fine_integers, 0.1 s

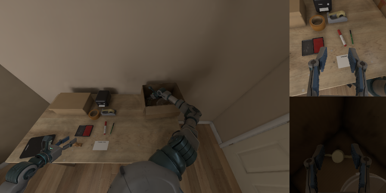R 553 -513 1008, 59 16 -79, 26 -97 0, 55. L 487 204 1180, 50 -61 -62, -78 -63 0, 44. Base. Head -38 49. Camera 47 -50 1827, 51 -40 -76, -62 -78 0
55294,-51318,100821,-28740,-3729,-9794,5482,48692,20386,118033,22831,-10892,11111,4420,0,0,0,-6687,8630

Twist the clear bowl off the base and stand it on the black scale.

55259,-51306,104894,-28733,-3733,-9779,5480,48670,20416,118036,22822,-10882,11116,4421,0,-16,0,-6681,8631
